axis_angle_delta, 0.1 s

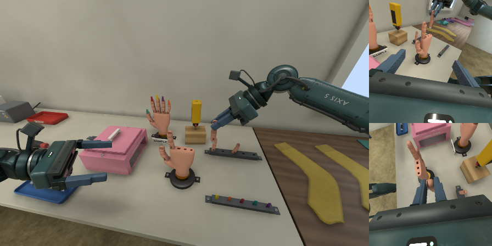R 495 -105 234, 12 69 -71, 98 -18 -1, 17. L 381 209 199, 31 -93 -22, -95 -31 0, 110. Base. Camera 119 -1 474, 85 -1 -53, -1 -100 0

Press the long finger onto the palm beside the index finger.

right position: -0.9 5.2 2.2; rotation: 0.95 -0.29 -0.08 0.2; gripper: 0.0
left position: 0.0 0.0 0.0
